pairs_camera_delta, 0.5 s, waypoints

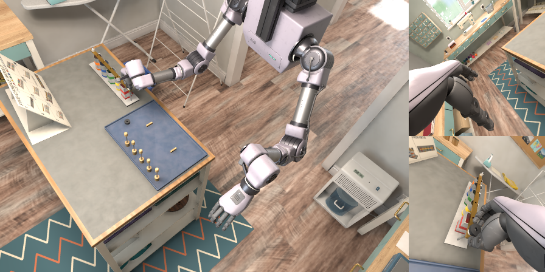R -387 -261 1554, -9 57 82, -48 -74 47, 33, tips 15 23 124, 23 72 125, 5 70 125, -12 43 56, -28 40 50. L 74 252 1055, -9 57 82, 80 -44 40, 96, tips 15 12 123, 26 -105 124, 5 -106 125, -16 -106 122, -40 -102 103. Base. Camera 1292, 9 -57 -82

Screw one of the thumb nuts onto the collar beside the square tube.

R: position x=+2 y=+0 z=+1 rotation rx=+5.5 ry=-34.8 rz=-49.5 grip=+2 thumb thumb_x=+0 thumb_y=-1 thumb_z=+0 index index_x=+0 index_y=+0 index_z=+0 middle middle_x=+0 middle_y=+2 middle_z=+0 ring ring_x=+0 ring_y=-2 ring_z=+8 little little_x=+0 little_y=-3 little_z=+9 | L: position x=+0 y=+0 z=+0
